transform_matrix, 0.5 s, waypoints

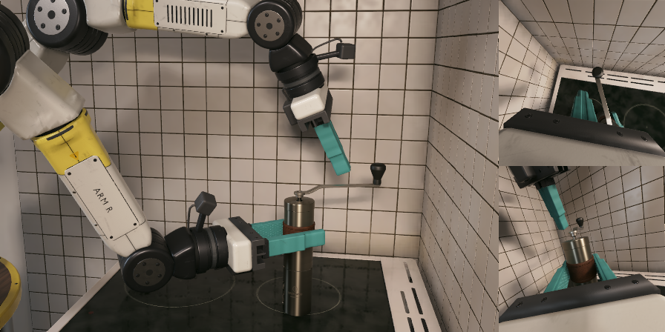R 780 130 1034, 87 49 4, 49 -87 0, 50. L 829 197 1130, 42 18 -89, -3 -98 -21, 0. Camera 814 -670 1325, -16 96 -22, 99 16 0
right matrix: -0.031 0.491 0.871 0.780 -0.018 -0.871 0.490 0.130 0.999 -0.001 0.036 1.034; gripper: 0.050
left matrix: 0.909 -0.026 0.416 0.829 -0.111 -0.977 0.183 0.197 0.402 -0.213 -0.890 1.130; gripper: 0.000

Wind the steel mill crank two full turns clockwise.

right matrix: -0.030 0.492 0.870 0.779 -0.016 -0.870 0.492 0.130 0.999 0.001 0.033 1.032; gripper: 0.041
left matrix: 0.912 -0.018 0.409 0.833 -0.099 -0.979 0.178 0.193 0.398 -0.203 -0.895 1.118
